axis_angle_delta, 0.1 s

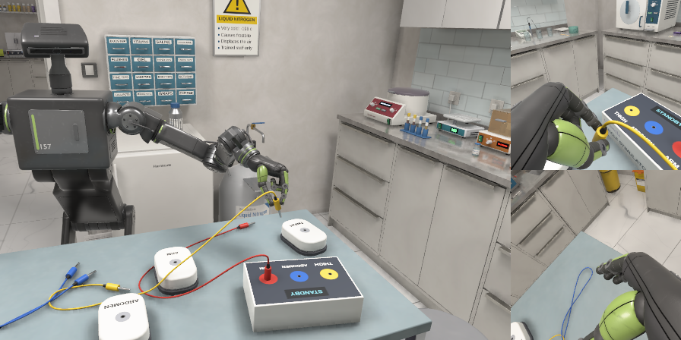R 468 -153 366, 43 69 -58, 66 -68 -32, 96, tips 15 -12 123, 21 106 124, 4 106 125, -13 107 122, -28 104 102. L 472 632 186, 63 4 -78, -23 -94 -24, 3, tips 14 -34 125, 15 -60 126, 7 -44 65, -10 -42 58, -22 -41 53. Base. Camera 1372 429 608, -93 15 -35, 15 99 3

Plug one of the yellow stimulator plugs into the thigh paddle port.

right position: 0.0 0.0 0.0
left position: -2.9 4.3 -0.9; rotation: -0.57 -0.33 0.75 8.7; gripper: 0.0; thumb: 0.2 -0.9 -0.2; index: 0.1 0.8 -0.2; middle: 0.0 0.0 0.0; ring: 0.0 0.0 0.0; little: 0.0 0.0 -0.1
base: 0.0 0.0 0.0
